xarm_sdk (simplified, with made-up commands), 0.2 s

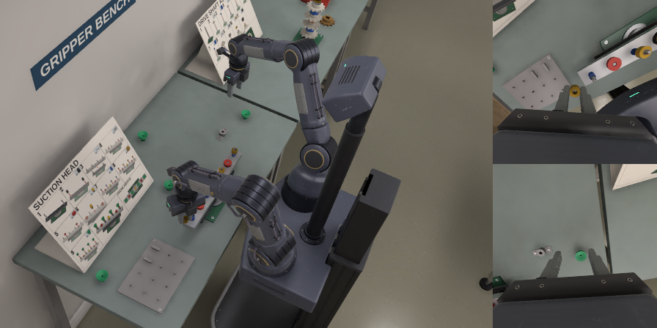R 482 -421 132, 0 -1 -100, -16 -99 1, 52. L 352 204 147, 0 0 -100, -58 -82 -1, 19. Base. Camera -67 1016 1571, 19 -60 -77, -90 -43 12
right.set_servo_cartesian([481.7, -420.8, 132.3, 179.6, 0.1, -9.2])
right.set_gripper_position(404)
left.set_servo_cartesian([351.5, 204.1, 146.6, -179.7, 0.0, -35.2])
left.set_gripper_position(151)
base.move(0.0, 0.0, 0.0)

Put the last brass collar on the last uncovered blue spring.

left.set_servo_cartesian([349.0, 170.1, 152.6, -180.0, -0.1, -35.3])
left.set_gripper_position(74)
base.move(0.1, 0.0, 0.0)
